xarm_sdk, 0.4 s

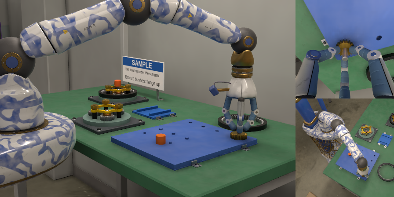R 621 -279 873, 1 0 -100, 78 62 1, 23, tips 0 -20 147, 17 10 147, -17 10 147. Base. Camera -350 -1003 1223, 63 74 -22, 76 -65 0
arm.set_servo_cartesian([620.8, -279.2, 873.2, 179.6, 0.2, 128.4])
arm.set_gripper_position(141)
arm.move_thumb(0.0, -20.0, 146.6)
arm.move_index(16.9, 10.0, 146.7)
arm.move_middle(-17.1, 9.6, 146.7)
base.move(0.0, 0.0, 0.0)

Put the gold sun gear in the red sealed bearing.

arm.set_servo_cartesian([620.7, -279.1, 873.6, 179.6, 0.2, 128.4])
arm.set_gripper_position(76)
arm.move_thumb(0.0, -15.0, 146.6)
arm.move_index(12.9, 7.0, 146.7)
arm.move_middle(-12.1, 7.6, 146.7)
